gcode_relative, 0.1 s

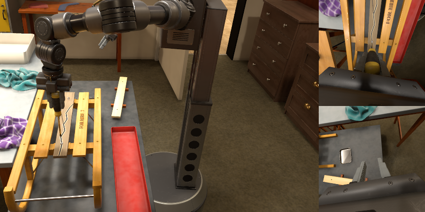R 479 -340 995, 55 17 -82, 30 -95 1, 34. L 501 530 1110, 0 0 -100, -100 -2 0, 29. Base. Camera 179 1481 1744, -5 -84 -54, -100 0 8

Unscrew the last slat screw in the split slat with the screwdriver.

T2 G91 G1 X0.0 Y0.0 Z0.0 A0.0 B0.0 C0.0 S0.2
